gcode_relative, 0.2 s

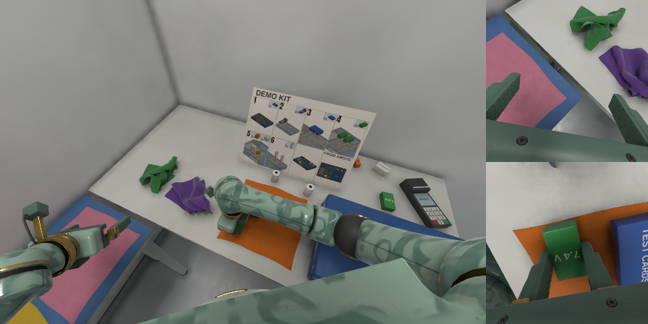R 347 -33 24, 1 0 -100, 82 -57 1, 36. L 353 298 178, 67 1 -74, -1 -100 -2, 110. Base. Head -12 52. Camera 115 -15 649, 61 -12 -78, -20 -98 0

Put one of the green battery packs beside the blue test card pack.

T1 G91 G1 X0.2 Y-0.6 Z-0.1 A-0.1 B0.0 C-0.5 S51.7
